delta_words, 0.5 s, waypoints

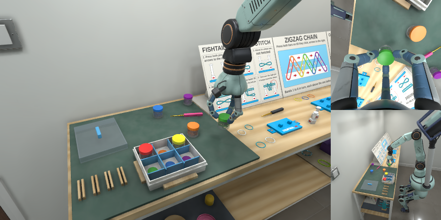R 193 334 530, 0 100 1, -32 -1 95, 37, tips 0 -27 146, 23 13 146, -23 13 146. Base. Camera 440, 0 51 86, 100 0 0

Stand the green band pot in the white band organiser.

R left 105 up 17 near 68 cw 7 close 15t500508497i491494496m509494496 B500500500
